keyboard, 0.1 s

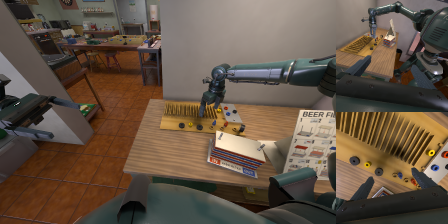R 220 397 454, 0 100 0, 84 0 54, 104. L -322 245 242, 96 29 -3, -3 2 -100, 110. Base. Camera 504, 0 67 74, 100 0 0

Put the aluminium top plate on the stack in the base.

R> d19 f3 w8 e4
